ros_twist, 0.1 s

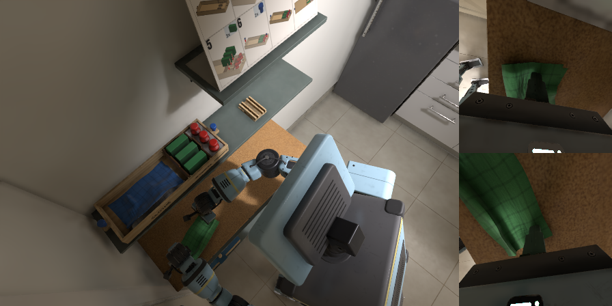R 596 26 736, 13 14 -98, 94 -33 7, 0. L 592 221 735, 12 2 -99, 94 -33 11, 0. Base. Camera 317 193 1978, 23 -38 -90, -90 -43 -4

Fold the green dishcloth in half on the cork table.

right_twist: {linear: {x: 0.000, y: 0.000, z: 0.000}, angular: {x: 0.00, y: 0.00, z: 0.00}}
right_gripper: {position: 0.000}
left_twist: {linear: {x: 0.000, y: 0.000, z: 0.000}, angular: {x: 0.00, y: 0.00, z: 0.00}}
left_gripper: {position: 0.000}
cmd_vel: {linear: {x: 0.000, y: 0.000}, angular: {z: 0.00}}
